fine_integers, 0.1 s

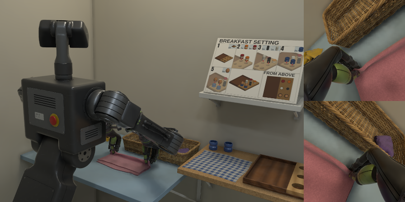R 519 -48 31, -13 1 -99, 99 2 -13, 0, tips 15 39 125, 22 52 126, 3 50 125, -13 47 122, -28 49 110. L 516 181 29, -13 0 -99, -99 -1 13, 0, tips 15 -40 124, 22 -53 126, 3 -52 125, -13 -47 122, -27 -49 109. Base. Camera -708 -872 707, 81 53 -23, 55 -83 2
51910,-4775,3095,-21316,-21635,1368,0,1490,3853,12483,2184,5159,12607,332,5044,12541,-1261,4733,12193,-2792,4887,10952,51624,18063,2875,21573,-21430,-1422,0,1522,-3974,12418,2210,-5340,12607,302,-5171,12499,-1273,-4689,12177,-2748,-4903,10924,0,0,0

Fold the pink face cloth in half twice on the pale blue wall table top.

52041,-4784,3282,-21314,-21636,1373,0,1894,7097,10882,1915,3213,11707,454,4338,12119,-1312,4982,12243,-2838,5136,11002,51765,18101,3149,21574,-21425,-1433,0,1915,-6994,10908,1953,-3576,11799,429,-4484,12093,-1273,-4936,12227,-2844,-5152,10974,3,1,2
